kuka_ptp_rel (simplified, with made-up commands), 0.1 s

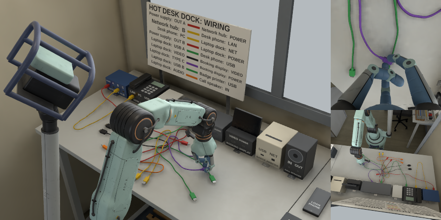R joints 3 7 101 1 58 38, 464 -24 36, 0 0 -100, 75 -66 0, 20, tips 0 29 102, 12 5 148, -12 5 147. Torso joints 41. Base. Camera -501 -759 1179, 59 56 -58, 65 -76 -7

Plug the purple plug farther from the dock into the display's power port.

PTP_REL {A1 0.98, A2 -0.01, A3 -0.06, A4 0.83, A5 0.30, A6 3.54}
GRIP(5.3)
